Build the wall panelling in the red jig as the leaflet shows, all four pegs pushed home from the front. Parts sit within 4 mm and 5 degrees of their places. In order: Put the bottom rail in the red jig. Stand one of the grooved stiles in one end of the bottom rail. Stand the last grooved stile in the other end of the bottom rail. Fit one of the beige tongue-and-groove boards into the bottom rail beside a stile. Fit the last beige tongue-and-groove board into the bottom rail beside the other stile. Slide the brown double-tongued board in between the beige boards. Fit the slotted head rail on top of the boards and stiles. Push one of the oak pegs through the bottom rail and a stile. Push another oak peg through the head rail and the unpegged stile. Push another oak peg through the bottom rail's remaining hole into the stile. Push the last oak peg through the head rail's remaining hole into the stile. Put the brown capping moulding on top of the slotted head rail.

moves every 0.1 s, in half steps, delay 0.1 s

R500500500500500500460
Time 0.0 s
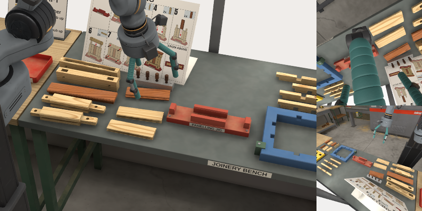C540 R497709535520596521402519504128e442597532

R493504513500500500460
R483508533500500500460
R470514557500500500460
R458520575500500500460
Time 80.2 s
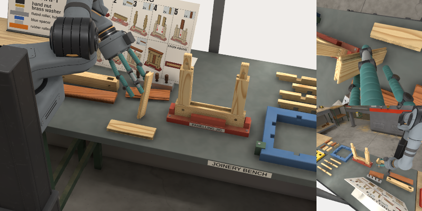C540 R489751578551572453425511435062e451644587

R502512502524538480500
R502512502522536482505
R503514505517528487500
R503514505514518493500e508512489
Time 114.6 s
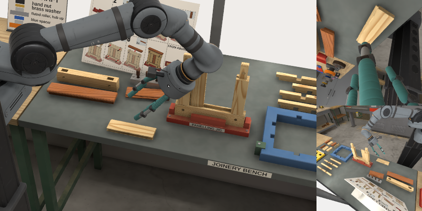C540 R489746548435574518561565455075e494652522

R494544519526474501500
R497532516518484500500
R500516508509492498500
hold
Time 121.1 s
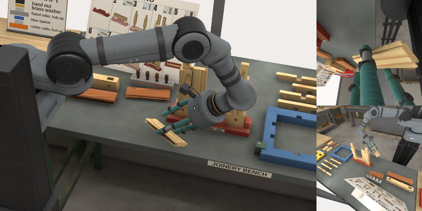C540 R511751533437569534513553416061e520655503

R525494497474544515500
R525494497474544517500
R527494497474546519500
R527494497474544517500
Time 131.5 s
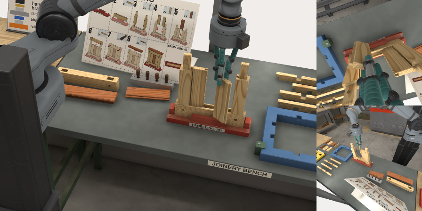C540 R550720553499600499403499478016e496626545

R500492531500448500500
R503494535500450500500
R506496538500452500500
R507498534500464500500
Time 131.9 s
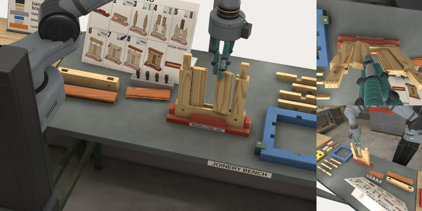C540 R550718560499600498419499441016e496626549

R505498526502476500500
R503500513502488500500
hold
R500500500500500500500
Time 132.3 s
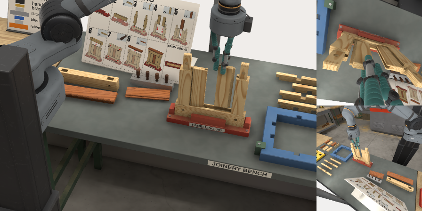C540 R552718564499600499429499429016e497627551

hold
hold
R500504500
R502508500500498502500
R502512498
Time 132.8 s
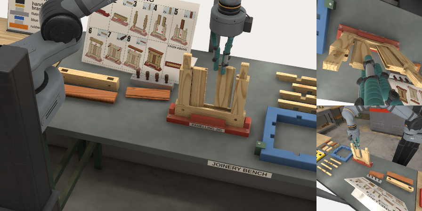C540 R552718564499600499429499429016e497627551

R502512498
R500510498
R500510500
R500512500
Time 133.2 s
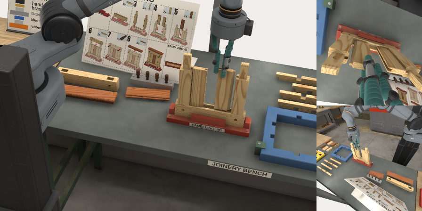C540 R552721564498600499430498429016e499629551

R500512500
R500510500
R500508500
R500506500498498500500
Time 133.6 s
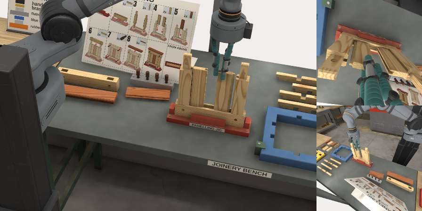C540 R552724564498600499430498429016e499630551

hold
R500500500500500500500
hold
hold
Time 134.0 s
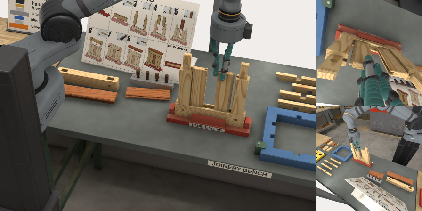C540 R552724564499600499430498428016e499630551

hold
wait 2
R500500500498500500500
R502498498498500498500
R507496497499500496500
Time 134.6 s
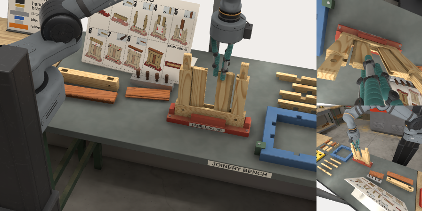C540 R552724564499600498430498429016e499630552

R509496498499500496500
R511498496
R511502496500500500500
R507506497
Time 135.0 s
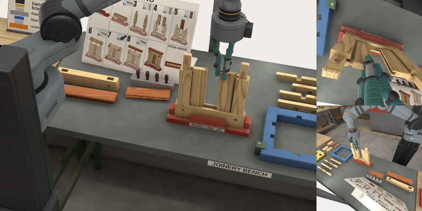C540 R554723564501600498430499429016e499630551

R504508499
R502506500500500500500
hold
hold
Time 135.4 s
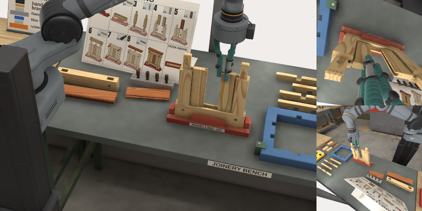C540 R554724563500600498430499429016e500631551

R502502500
hold
hold
hold
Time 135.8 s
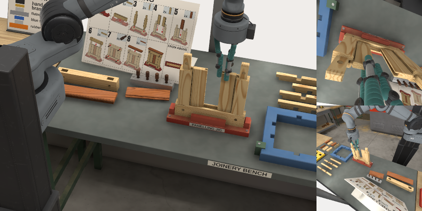C540 R555724563500600498430499429016e500631551

R500500500500500500500
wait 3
R500500500500500500514
hold
hold
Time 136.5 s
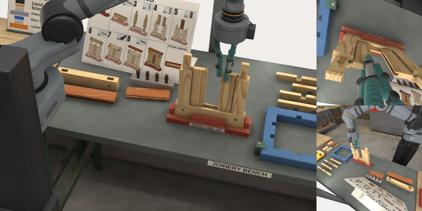C540 R555724563500600498430499429023e500631551

hold
hold
hold
R500478500
R498454500500496498540
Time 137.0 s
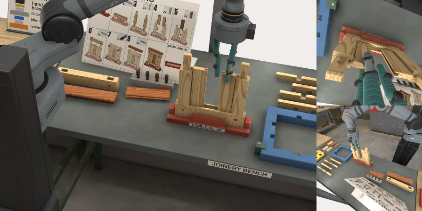C540 R555724563500600498430499429031e500631551

R494434499499480496540
R488426500497464495540
R485432503497452493540
R481446504497448493540
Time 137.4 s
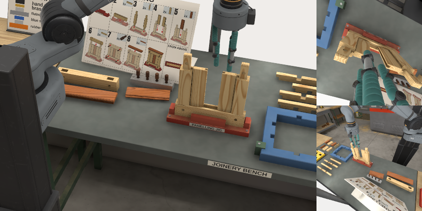C540 R554710563503600498441500419042e496623550

R476458505495446495500
R476466507493446494500
R476474509493448493500
R473480511493448493500
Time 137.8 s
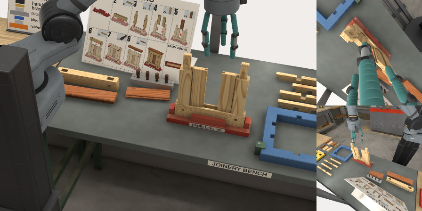C540 R549700564509600498478500402077e487614550

R471482512491448494500
R473486513489448494500
R473490513489448494500
R471492512489448494500
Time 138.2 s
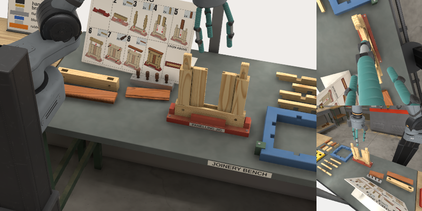C540 R543696567516599497518494402082e477607551

R471494514489448494500
R471496514487448495500
R471498514487448495500
R471500514485448493500
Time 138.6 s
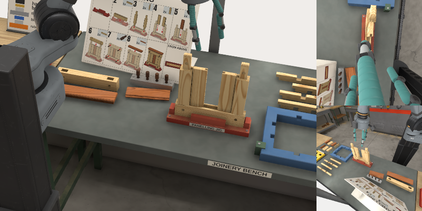C540 R536695570524597496559483421082e466602552

R470502516485448493500
R468502518485450495500
R469504514483450494500
R471506514481450494500
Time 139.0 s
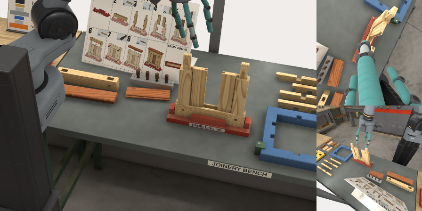C540 R530695573529596496581473448082e460599553

R470508516481450494500
R468508518481450494500
R468510516480452496500
R470510516478452496500
